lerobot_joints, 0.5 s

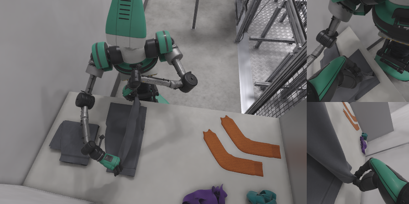R joints 69 32 -42 58 84 -60 -73, 713 -206 923, 43 2 -90, 29 94 16, 1, tips 15 35 125, 22 51 126, 8 51 127, -12 47 122, -28 49 109. L joints 84 18 -61 116 95 -97 -15, 306 -45 1031, 8 25 -97, 34 90 26, 0, tips 16 -40 124, 22 -53 126, 4 -54 126, -13 -47 122, -28 -49 110. Torso joints 233. Base. Camera 905 47 1950, -50 2 -87, 17 98 -8
{"right_j1.pos": 68.8, "right_j2.pos": 31.6, "right_j3.pos": -41.7, "right_j4.pos": 58.1, "right_j5.pos": 83.8, "right_j6.pos": -60.0, "right_j7.pos": -72.9, "right_grip.pos": 1, "right_thumb_x.pos": 15.4, "right_thumb_y.pos": 35.5, "right_thumb_z.pos": 124.8, "right_index_x.pos": 21.6, "right_index_y.pos": 51.2, "right_index_z.pos": 125.9, "right_middle_x.pos": 8.4, "right_middle_y.pos": 51.4, "right_middle_z.pos": 126.9, "right_ring_x.pos": -12.5, "right_ring_y.pos": 46.7, "right_ring_z.pos": 122.0, "right_little_x.pos": -28.0, "right_little_y.pos": 49.0, "right_little_z.pos": 109.3, "left_j1.pos": 83.7, "left_j2.pos": 18.2, "left_j3.pos": -60.9, "left_j4.pos": 116.0, "left_j5.pos": 94.9, "left_j6.pos": -96.7, "left_j7.pos": -14.6, "left_grip.pos": 0, "left_thumb_x.pos": 16.1, "left_thumb_y.pos": -39.7, "left_thumb_z.pos": 123.9, "left_index_x.pos": 22.4, "left_index_y.pos": -53.4, "left_index_z.pos": 125.6, "left_middle_x.pos": 4.2, "left_middle_y.pos": -53.6, "left_middle_z.pos": 125.5, "left_ring_x.pos": -12.5, "left_ring_y.pos": -47.1, "left_ring_z.pos": 122.1, "left_little_x.pos": -28.1, "left_little_y.pos": -49.2, "left_little_z.pos": 109.7, "t1.pos": 232.8, "forward.pos": 0.0, "left.pos": 0.0, "turn_left.pos": 0.0}

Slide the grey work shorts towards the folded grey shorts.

{"right_j1.pos": 66.2, "right_j2.pos": 32.0, "right_j3.pos": -39.0, "right_j4.pos": 56.8, "right_j5.pos": 87.7, "right_j6.pos": -59.5, "right_j7.pos": -78.7, "right_grip.pos": 0, "right_thumb_x.pos": 20.0, "right_thumb_y.pos": 75.7, "right_thumb_z.pos": 103.2, "right_index_x.pos": 18.3, "right_index_y.pos": 27.3, "right_index_z.pos": 113.8, "right_middle_x.pos": 4.8, "right_middle_y.pos": 37.5, "right_middle_z.pos": 119.4, "right_ring_x.pos": -12.5, "right_ring_y.pos": 47.5, "right_ring_z.pos": 122.0, "right_little_x.pos": -27.7, "right_little_y.pos": 49.8, "right_little_z.pos": 109.3, "left_j1.pos": 83.4, "left_j2.pos": 10.8, "left_j3.pos": -68.4, "left_j4.pos": 113.4, "left_j5.pos": 88.0, "left_j6.pos": -94.5, "left_j7.pos": -11.0, "left_grip.pos": 0, "left_thumb_x.pos": 20.8, "left_thumb_y.pos": -76.9, "left_thumb_z.pos": 102.8, "left_index_x.pos": 18.7, "left_index_y.pos": -31.5, "left_index_z.pos": 114.5, "left_middle_x.pos": 4.7, "left_middle_y.pos": -42.9, "left_middle_z.pos": 119.7, "left_ring_x.pos": -12.5, "left_ring_y.pos": -47.6, "left_ring_z.pos": 121.9, "left_little_x.pos": -27.7, "left_little_y.pos": -49.1, "left_little_z.pos": 109.5, "t1.pos": 232.9, "forward.pos": 0.0, "left.pos": -0.1, "turn_left.pos": 0.0}
